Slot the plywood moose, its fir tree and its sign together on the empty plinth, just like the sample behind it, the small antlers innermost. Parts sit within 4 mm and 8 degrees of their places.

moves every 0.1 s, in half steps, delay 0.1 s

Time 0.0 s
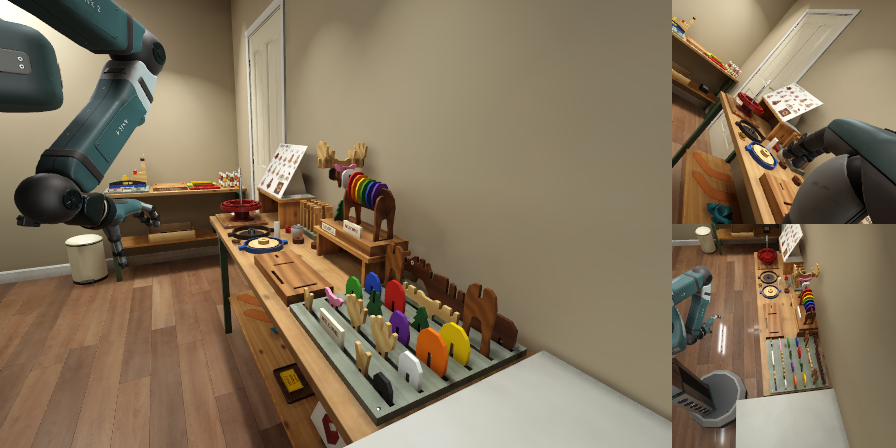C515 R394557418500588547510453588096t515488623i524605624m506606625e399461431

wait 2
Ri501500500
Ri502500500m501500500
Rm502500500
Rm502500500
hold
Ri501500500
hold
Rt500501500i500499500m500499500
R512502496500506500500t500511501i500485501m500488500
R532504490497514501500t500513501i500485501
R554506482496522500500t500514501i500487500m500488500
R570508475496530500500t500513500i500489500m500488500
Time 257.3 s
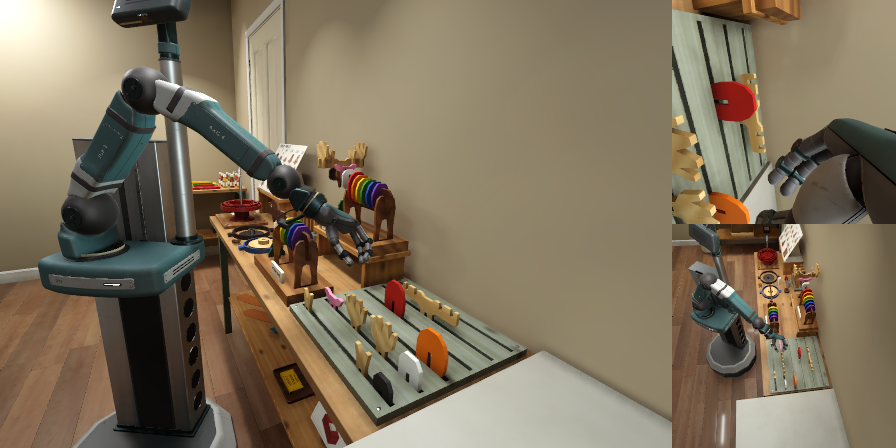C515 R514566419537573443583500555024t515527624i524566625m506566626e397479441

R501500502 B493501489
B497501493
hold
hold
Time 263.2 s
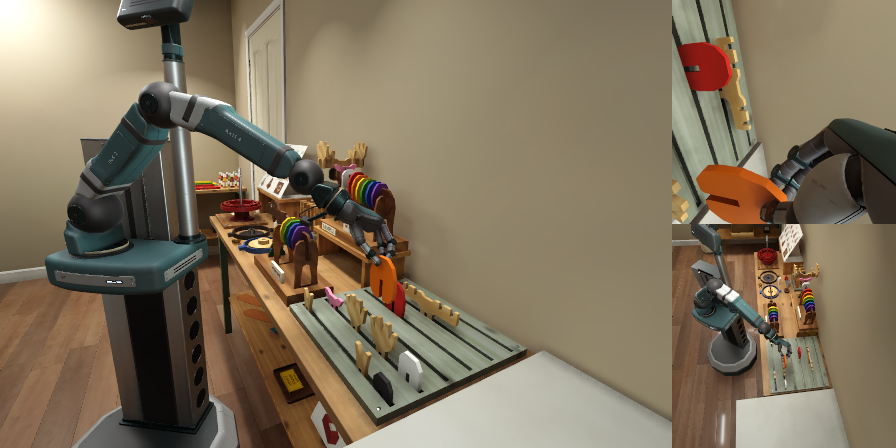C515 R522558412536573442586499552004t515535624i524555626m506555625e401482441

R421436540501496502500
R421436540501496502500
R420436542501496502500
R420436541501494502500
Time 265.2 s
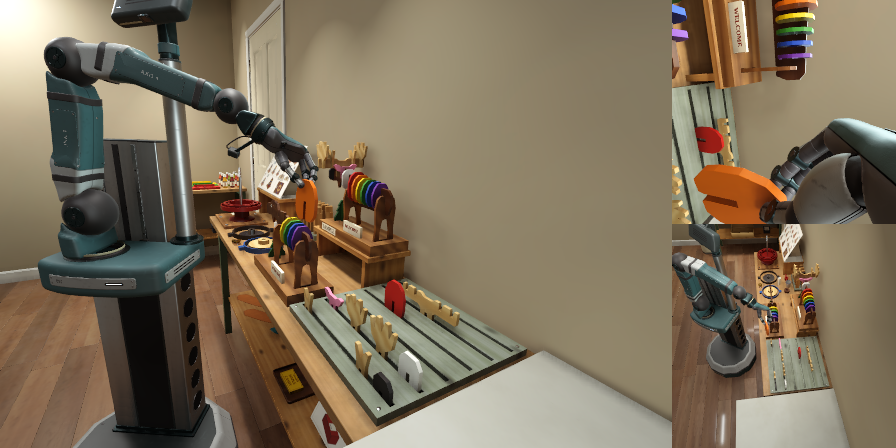C515 R484526438545574450575500567004t516535624i524554626m507555626e355464443

B526501545
R500500500 B529501550
B532502557
B535502563
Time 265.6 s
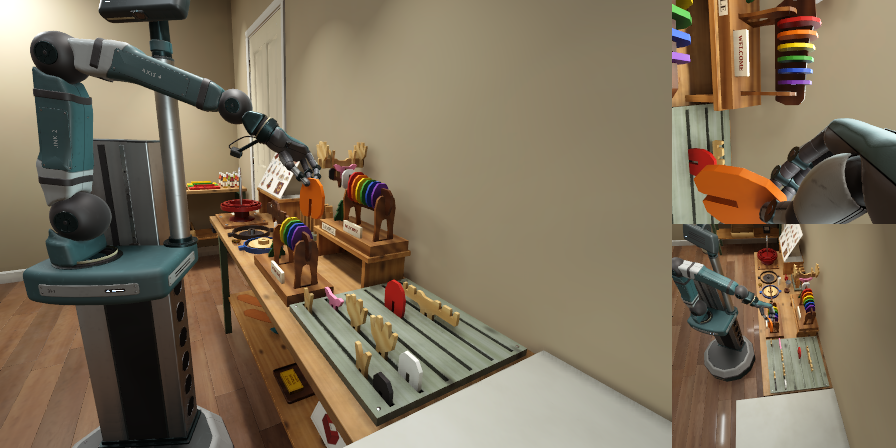C515 R486526447552574457563500578004t516535624i524554626m507555626e358464432

B537502566
B540502570
Rm499494497 B542503575
R500498502500498498500 B543503579
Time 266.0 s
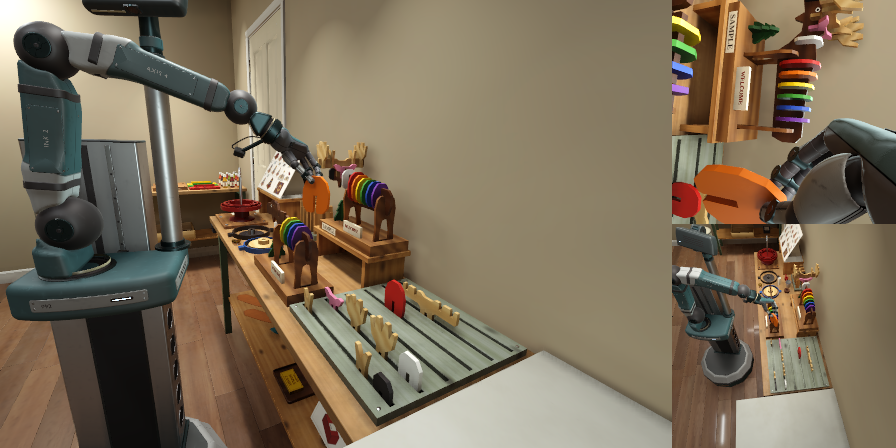C515 R487526459560574470545500589004t516535624i524554626m507555626e365464416

B544503579
R498500502500500500500 B545504580
B546504583
B547504582
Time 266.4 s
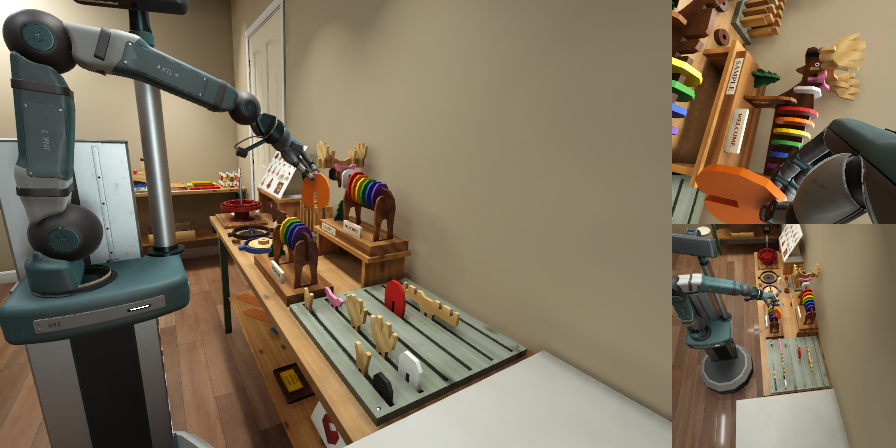C515 R484526474566574486521500598004t516535624i524554626m506554626e377464401

B546504581
B546504581
B545504579
B543504577
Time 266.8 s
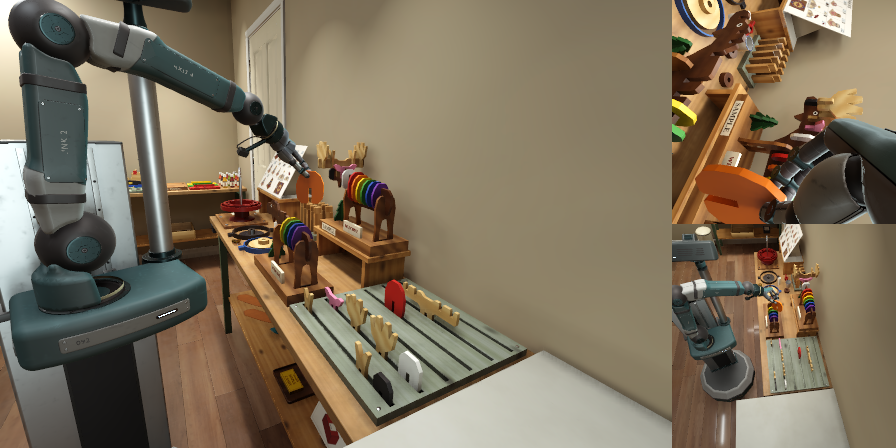C515 R478526486568574503496500600004t516535624i524554626m506554626e392464389

R500500500 B542504575
B540503571
B539503567
B536503563
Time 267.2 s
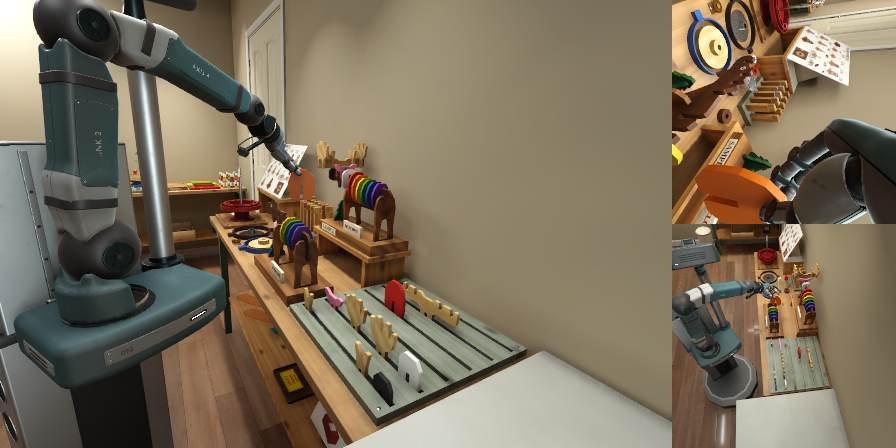C515 R471526496565574518474500596004t516535624i524554626m506554626e408464383

B534503560
R500500500 B530502553
B527502547
B524502542
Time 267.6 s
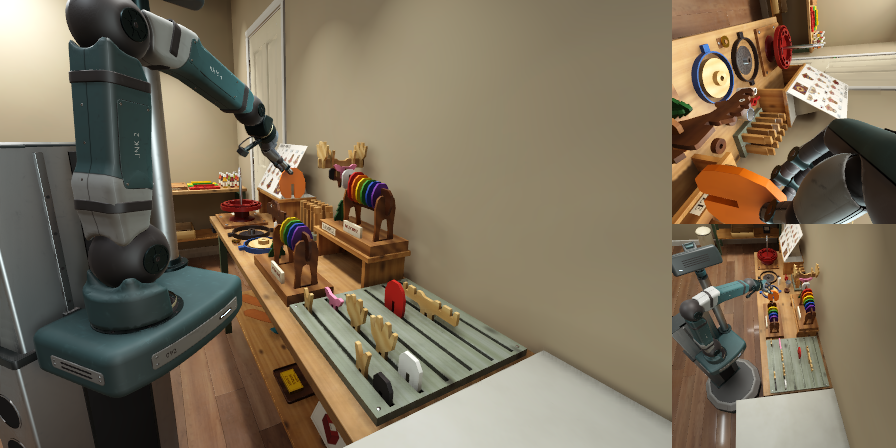C515 R463526503561574529457500590004t516535624i524554626m506554626e421464380

R500500500 B521502536
B517501527
B514501521
R500498500 B510501516
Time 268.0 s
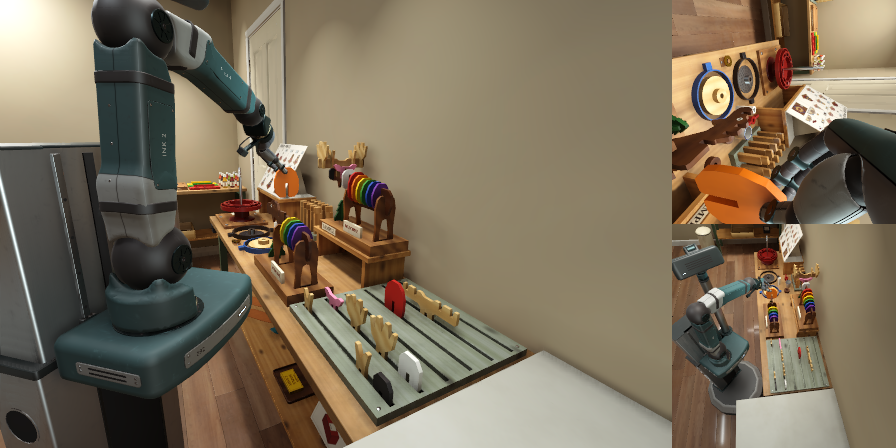C515 R459526505558573535449500586004t516535624i524554626m506554626e429464379

R502498499 B506501510
hold
hold
hold
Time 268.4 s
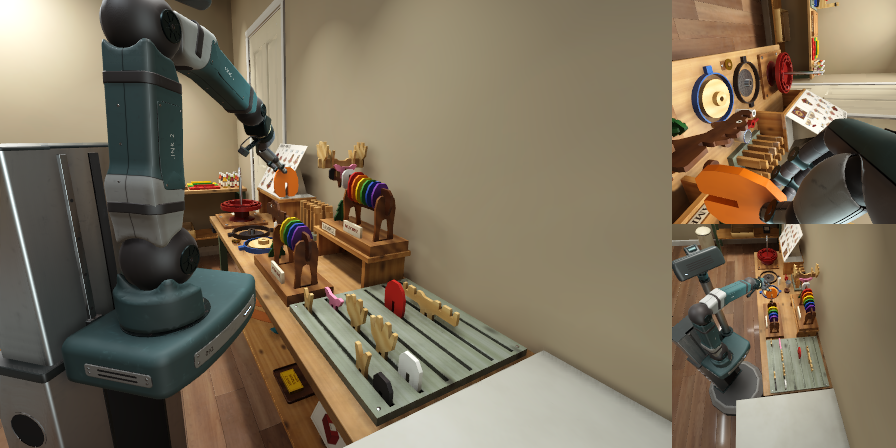C515 R459526506558573536448500585004t516535624i524554626m506554626e431464379

R500500500
hold
hold
hold
